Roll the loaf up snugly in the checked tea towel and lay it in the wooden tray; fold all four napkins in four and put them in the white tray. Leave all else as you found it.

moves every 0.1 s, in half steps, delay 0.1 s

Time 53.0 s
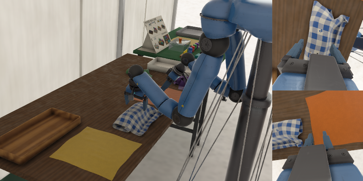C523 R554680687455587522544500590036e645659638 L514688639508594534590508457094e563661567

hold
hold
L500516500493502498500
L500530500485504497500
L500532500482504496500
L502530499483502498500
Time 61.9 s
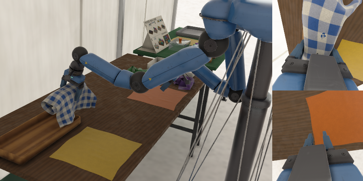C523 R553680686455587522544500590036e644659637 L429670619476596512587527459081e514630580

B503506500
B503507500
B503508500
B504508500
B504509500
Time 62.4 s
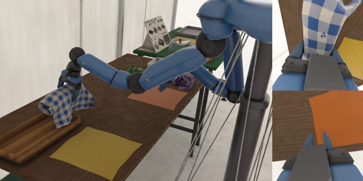C523 R550680683455587522544500590036e641659634 L425670616476596512587527459081e511630577

B505509500
B505509500
B504509500
B504509500
B504508500
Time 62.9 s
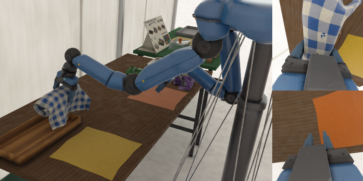C523 R545680679455587522544500590036e636659630 L421670612476596512587527459081e507630573

B504508500
B503507500
B503506500
B502505500
B502504500
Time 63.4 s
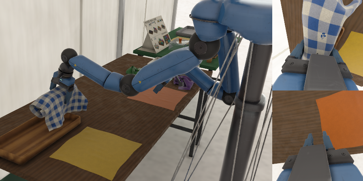C523 R542680676455587522544500590036e633659627 L418670610476596512587527459081e504630570

B501503500
hold
hold
B501501500
B501502500
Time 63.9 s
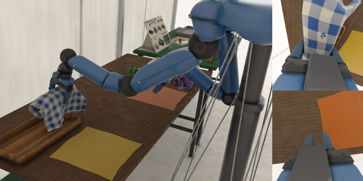C523 R542680676455587522544500590036e633659627 L417670609476596512587527459081e503630570

B502504500
B503505500
B503507500
B503507500
B504508500
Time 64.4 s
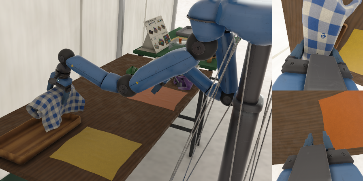C523 R539680673455587522544500590036e630659624 L415670607476596512587527459081e501630567

B504508500
B504509500
B504509500
B504509500
B504509500
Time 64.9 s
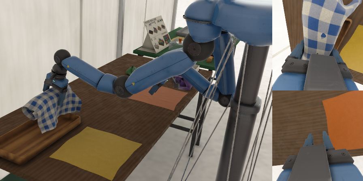C523 R535680670455587522544500590036e626659621 L411670603476596512587527459081e497630564

B504509500
B504508500
B504507500
B503506501
B502505500
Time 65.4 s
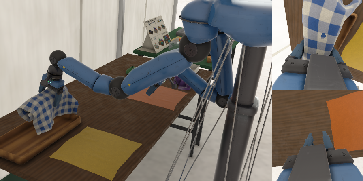C523 R531680667455587522544500590036e622659618 L407670600476596512587527459081e493630561

B502504500
B501503500
hold
hold
B501501500
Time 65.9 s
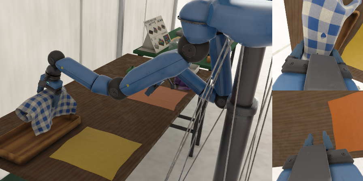C523 R530680665455587522544500590036e622659617 L406670599476596512587527459081e492630559

B502503500
B502504500
B503505500
B503507500
B503508500
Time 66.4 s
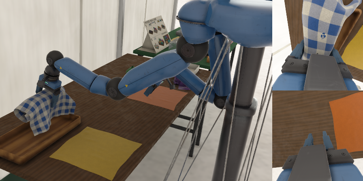C523 R528680664455587522544500590036e619659615 L404670597476596512587527459081e490630558

B504508500
B504508500
B504509500
B504509500
B505509500
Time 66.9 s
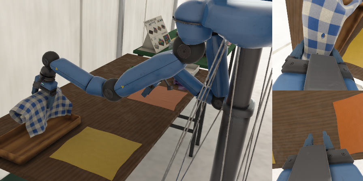C523 R525680660455587522544500590036e616659611 L400670593476596512587527459081e486630554

B504509500
B504508500
B504508500
B503507500
B503506500
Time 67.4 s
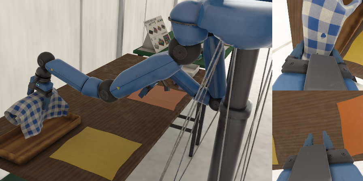C523 R521680657455587522544500590036e612659608 L397670590476596512587527459081e482630551

B502505500
B502504500
B501503500
hold
hold
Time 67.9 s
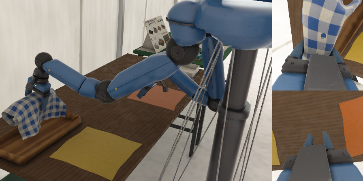C523 R519680655455587522544500590036e610659606 L395670588476596512587527459081e481630549

B501502500
B502504500
B503506500
B504508500
B504509500
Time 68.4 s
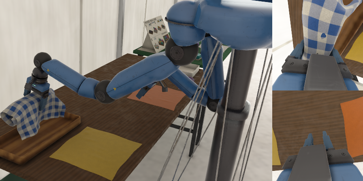C523 R517680654455587522544500590036e608659605 L393670587476596512587527459081e479630548

B504509500
B504508500
L503494500 B503506500
B502504500
B502503500
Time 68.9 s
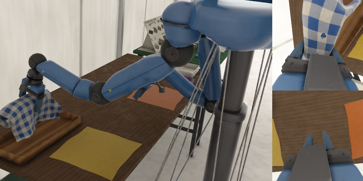C523 R514680650455587522544500590036e605659602 L390670584476596512587527459081e476630544

hold
hold
hold
hold
hold
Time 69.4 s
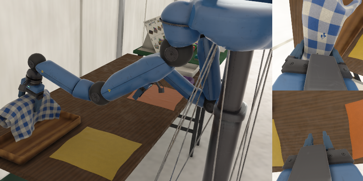C523 R514680650455587522544500590036e605659602 L389670583476596512587527459081e475630544

hold
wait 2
L476504511501500504500
L452512522503500508500
L450516524505500509500
L456516519505500509500
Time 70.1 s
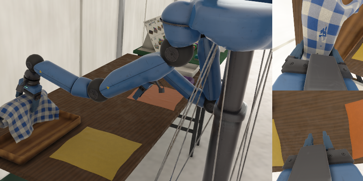C523 R514680650455587522544500590036e605659602 L383673587472595513586531459081e471624546

L470518513505500509500
L482518506505500509500
L494520502503500508500
L503522498
L509524495
